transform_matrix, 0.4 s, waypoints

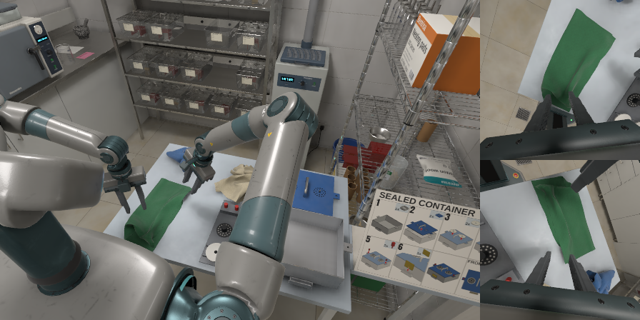R 588 83 118, 3 37 -93, 55 77 32, 46. L 432 224 123, -4 -5 -100, 55 -84 2, 45. Base. Camera -52 -285 912, 71 19 -68, 27 -96 2
right matrix: -0.837 0.546 0.026 0.588 0.516 0.773 0.371 0.083 0.182 0.324 -0.928 0.118; gripper: 0.046
left matrix: 0.836 0.547 -0.038 0.432 0.545 -0.837 -0.053 0.224 -0.061 0.024 -0.998 0.123; gripper: 0.045
base: 0.000 0.000 0.000

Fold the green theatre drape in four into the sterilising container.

right matrix: -0.447 0.893 0.048 0.550 0.873 0.424 0.241 0.122 0.195 0.150 -0.969 0.089
left matrix: 0.487 0.872 -0.056 0.474 0.855 -0.489 -0.174 0.250 -0.179 0.037 -0.983 0.092
